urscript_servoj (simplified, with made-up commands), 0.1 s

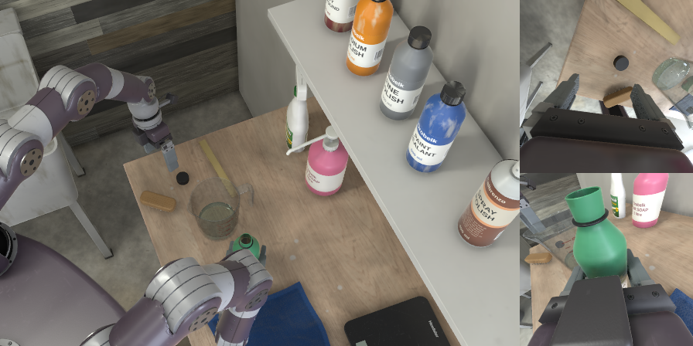R joints 13 64 62 68 -41 -85 -9, 460 -129 97, 83 48 -27, 50 -87 -1, 64. L joints 9 76 8 61 19 45 148, 531 216 83, -11 -25 -96, -14 -96 26, 94. Torso joints 936. Camera 31 -496 1476, 39 30 -87, 62 -79 0
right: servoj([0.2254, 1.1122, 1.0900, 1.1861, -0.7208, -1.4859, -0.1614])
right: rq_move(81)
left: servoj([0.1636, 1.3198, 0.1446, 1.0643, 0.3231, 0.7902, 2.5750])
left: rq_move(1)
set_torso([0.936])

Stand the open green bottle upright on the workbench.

right: servoj([0.2253, 1.1125, 1.0909, 1.1870, -0.7192, -1.4845, -0.1625])
right: rq_move(106)
left: servoj([0.1635, 1.3211, 0.1437, 1.0627, 0.3230, 0.7915, 2.5754])
left: rq_move(0)
